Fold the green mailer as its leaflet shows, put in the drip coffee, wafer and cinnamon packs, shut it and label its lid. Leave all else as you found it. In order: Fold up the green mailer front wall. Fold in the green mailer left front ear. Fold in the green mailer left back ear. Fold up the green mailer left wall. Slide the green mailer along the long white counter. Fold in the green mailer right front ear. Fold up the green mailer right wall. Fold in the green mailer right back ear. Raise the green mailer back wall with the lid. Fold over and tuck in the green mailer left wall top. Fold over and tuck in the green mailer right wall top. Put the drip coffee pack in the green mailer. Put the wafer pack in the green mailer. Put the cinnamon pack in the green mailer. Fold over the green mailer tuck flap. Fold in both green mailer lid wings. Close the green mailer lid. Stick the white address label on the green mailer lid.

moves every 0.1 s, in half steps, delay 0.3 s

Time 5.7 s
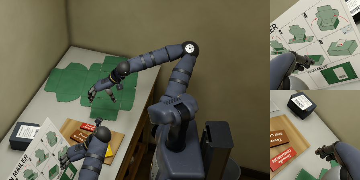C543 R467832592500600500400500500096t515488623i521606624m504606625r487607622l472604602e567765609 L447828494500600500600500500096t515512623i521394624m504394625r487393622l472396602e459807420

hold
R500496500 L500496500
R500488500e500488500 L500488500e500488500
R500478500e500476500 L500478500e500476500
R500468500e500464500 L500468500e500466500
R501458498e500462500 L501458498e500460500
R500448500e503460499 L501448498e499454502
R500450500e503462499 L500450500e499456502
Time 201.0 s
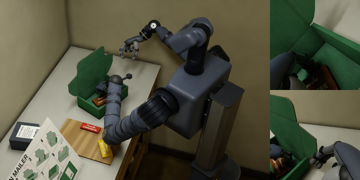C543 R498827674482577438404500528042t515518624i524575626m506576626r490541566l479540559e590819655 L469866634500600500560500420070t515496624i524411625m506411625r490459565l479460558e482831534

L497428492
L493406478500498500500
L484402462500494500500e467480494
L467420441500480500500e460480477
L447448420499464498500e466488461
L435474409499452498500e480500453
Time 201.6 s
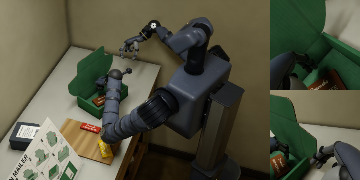C543 R498827674482577438404500528042t515518624i524575626m506576626r490541566l479540559e590819655 L468850631500600500561501421072t515497624i524410625m507409625r490460566l479461560e477828534

L432492404499446498500e490508451
L432500404497444499500e495510450
L433500403498444501500e496508452
L449504397498444501500e502510450
L469508395499446498500e510514447
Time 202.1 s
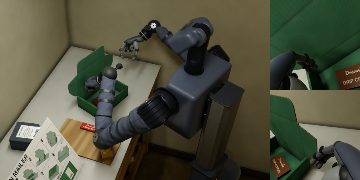C543 R497827674482577438404500528042t515518624i524575626m506576626r490541566l479540559e590819655 L453840608500600501586500449072t515497624i524410625m507409625r490460566l479461560e472828522

L497510415499460498500
L519512436498474501500
L531512450498482501500e543530478
L535512449498482501500e611562506
L550518432497478499500e663574512
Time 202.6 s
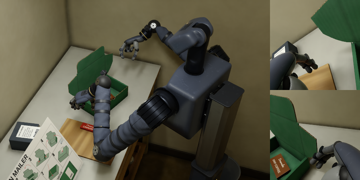C543 R497827674482577438404500528042t515518624i524575626m506576626r490541566l479540559e590818655 L445841585500600501599500488072t515497624i524410625m507409625r490460566l479461560e473830511

L567524413497472499500e663556490
L573524404498470501500e639534465
L569524406498472501500e615516448
L560522418497476499500e590504443
L550518434497480499500e566496448
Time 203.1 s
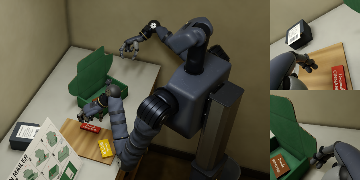C543 R498827674482577438404500528042t515518624i524575626m506576626r490541566l479540559e590818655 L456845568500600501600500509072t515497624i524410625m507409625r490460566l479461560e503844508

L530510465499488498500
L510504490
L500502500
L500502500498500501500
hold
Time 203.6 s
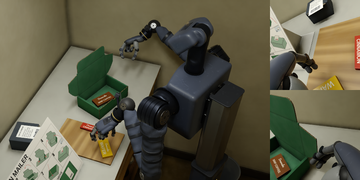C543 R498827674482577438404500528042t515518624i524575626m506576626r490541566l479540559e590818655 L471850549500600501596500528072t515497624i524410625m507409625r490460566l479461560e525845495

L500500500500500500500
hold
hold
L499522498
L498544497500498500500
